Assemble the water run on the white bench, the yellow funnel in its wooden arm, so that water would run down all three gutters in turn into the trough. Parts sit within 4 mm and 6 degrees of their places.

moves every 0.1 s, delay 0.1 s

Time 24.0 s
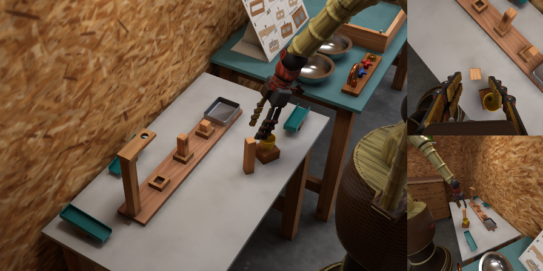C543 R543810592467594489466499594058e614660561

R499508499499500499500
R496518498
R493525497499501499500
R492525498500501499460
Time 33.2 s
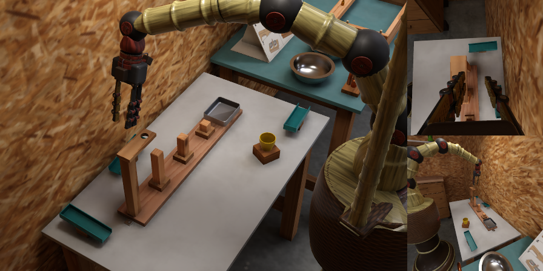C543 R434771558483594471415501552042e542673545

B509543500
B507531500
B504517500
hold
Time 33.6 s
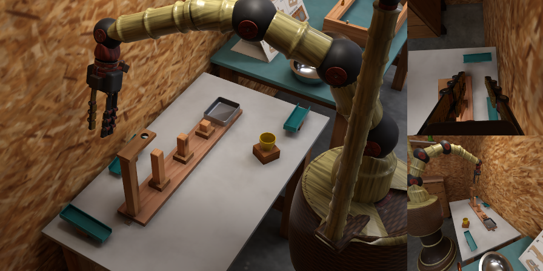C543 R422771551483594471415501553042e531672538

hold
hold
hold
hold
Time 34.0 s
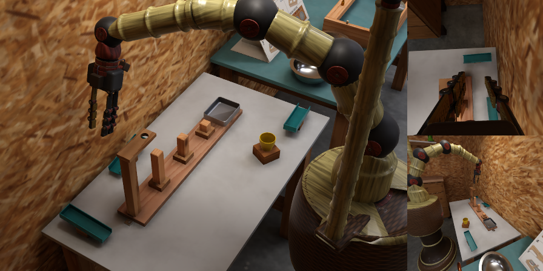C543 R423771551483594471415501553042e530673538

hold
hold
hold
hold
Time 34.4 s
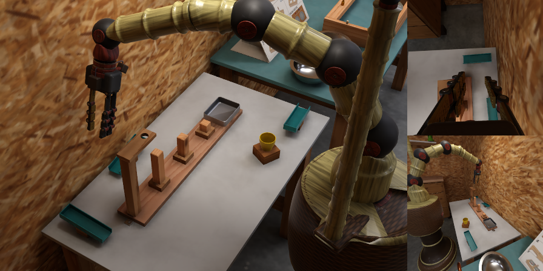C543 R423770551483594471415501553042e530673538

hold
R502507507500500500522
R504516517
R506527527501499500500
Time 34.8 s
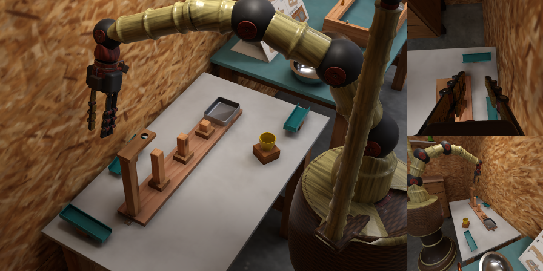C543 R423776556483594471415501552043e529675540

R508534534
R509538537501499500500
R510538537
R511538536502500500500
